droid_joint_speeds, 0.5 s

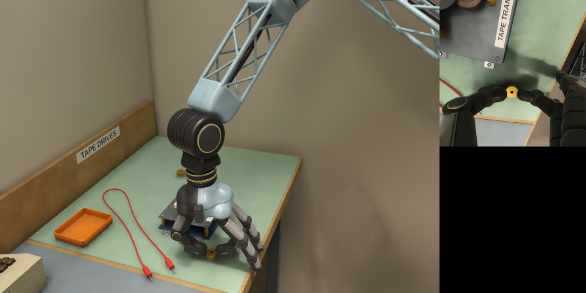R joints 26 55 51 113 -58 49 -130, 624 122 15, -8 -2 -100, -98 -17 9, 17, tips 0 -23 158, 30 95 176, 0 18 160, -30 96 176. Torso joints 550. Camera 361 792 610, 31 -85 -43, -94 -33 -2

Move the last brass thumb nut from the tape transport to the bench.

[0.00, 0.00, 0.01, 0.00, 0.00, 0.01, -0.02, 0.86, 0.000, -0.016, 0.006, 0.000, 0.000, 0.000, 0.000, 0.022, 0.009, 0.000, 0.000, 0.000, 0.000]
